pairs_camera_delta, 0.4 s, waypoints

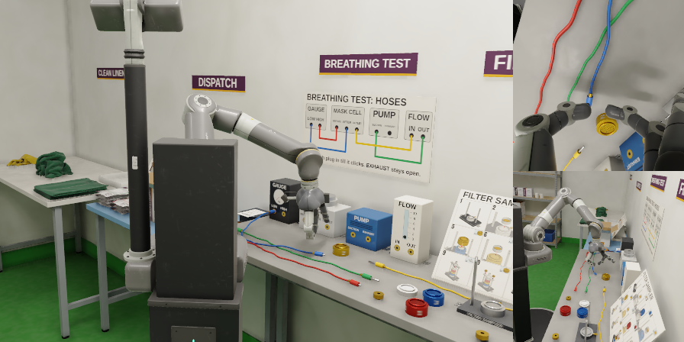R 198 225 1707, 9 97 23, 28 -25 93, 21, tips 0 -24 158, 30 125 157, 0 21 160, -30 125 157. Base. Camera 616, 1 -98 -19

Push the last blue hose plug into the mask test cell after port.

position x=+7 y=+7 z=-14 rotation rx=-2.5 ry=+2.4 rz=+3.4 grip=-1 thumb thumb_x=+0 thumb_y=+0 thumb_z=+0 index index_x=+0 index_y=+0 index_z=+0 middle middle_x=+0 middle_y=+0 middle_z=+0 ring ring_x=+0 ring_y=+0 ring_z=+0 | base forward=+0 left=+0 turn_left=+0.0
